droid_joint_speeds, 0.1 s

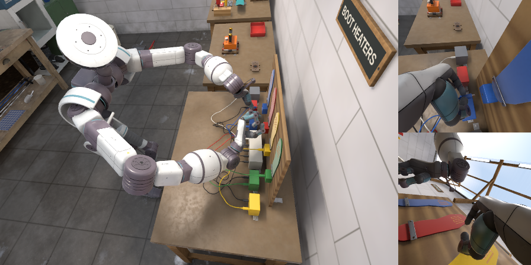R joints 120 41 -123 84 -94 -65 137, 922 -117 315, 91 38 15, -36 58 73, 11, tips 24 36 134, 26 80 135, 9 55 93. L joints 105 31 -79 88 54 -97 163, 886 120 153, 49 -33 -81, 10 -90 42, 0, tips 25 -42 133, 27 -67 135, 9 -56 78. Torso joints 445. Base. Camera 802 -835 1127, -17 60 -78, 98 14 -11

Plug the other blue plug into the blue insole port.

[0.04, 0.02, 0.01, 0.02, 0.00, 0.02, 0.00, 0.90, 0.000, 0.000, 0.000, 0.000, 0.000, 0.000, 0.000, 0.000, 0.000, 0.07, 0.00, -0.06, 0.00, 0.05, 0.02, 0.02, 1.00, 0.000, 0.000, 0.000, 0.000, 0.000, 0.000, 0.000, 0.000, 0.000, -0.016, 0.000, 0.000, 0.00]
